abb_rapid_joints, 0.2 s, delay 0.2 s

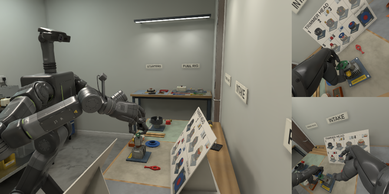R joints 18 73 -2 112 97 -50 50, 460 -299 1181, 14 81 -57, 98 -17 0, 46, tips 15 5 124, 15 89 125, 6 43 74, -10 40 66, -21 40 59. L joints 56 4 -63 97 22 -94 54, 465 -88 1007, 2 -1 -100, -97 26 -2, 14, tips 17 -26 106, 17 -67 108, 6 -44 67, -10 -41 60, -22 -40 55. Torso joints 382. Base. Camera 528 -1096 1420, -2 98 -20, 100 1 -3
T_ROB_R: MoveAbsJ [17.8,73.2,-1.9,112.0,97.0,-50.2,49.8], vmax, fine, tool0;
T_ROB_R: g_MoveTo 45.7;
T_ROB_R: Set_thumb [14.9,5.3,124.4];
T_ROB_R: Set_index [14.8,88.5,125.5];
T_ROB_R: Set_middle [6.3,43.4,74.2];
T_ROB_R: Set_ring [-9.9,40.2,65.9];
T_ROB_R: Set_little [-21.2,39.5,59.5];
T_ROB_L: MoveAbsJ [55.5,3.5,-62.6,97.2,22.1,-93.8,54.0], vmax, fine, tool0;
T_ROB_L: g_MoveTo 14.2;
T_ROB_L: Set_thumb [17.0,-26.2,106.4];
T_ROB_L: Set_index [17.1,-67.1,108.4];
T_ROB_L: Set_middle [5.9,-43.7,67.3];
T_ROB_L: Set_ring [-10.3,-41.0,60.1];
T_ROB_L: Set_little [-21.7,-39.9,54.6];
Set_torso [381.8];
Set_base [0.0,0.0,0.0];

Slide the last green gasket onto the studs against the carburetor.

T_ROB_R: g_MoveTo 70.5;
T_ROB_R: Set_thumb [14.8,-12.1,123.1];
T_ROB_R: Set_index [14.8,105.2,123.6];
T_ROB_R: Set_middle [6.3,43.2,73.5];
T_ROB_R: Set_ring [-9.9,40.1,65.9];
T_ROB_R: Set_little [-21.0,39.6,59.5];
T_ROB_L: g_MoveTo 10.6;
T_ROB_L: Set_thumb [17.0,-27.4,105.7];
T_ROB_L: Set_index [17.1,-63.4,107.1];
T_ROB_L: Set_middle [5.9,-43.7,66.8];
T_ROB_L: Set_ring [-10.4,-41.0,60.2];
T_ROB_L: Set_little [-20.9,-40.2,54.2];
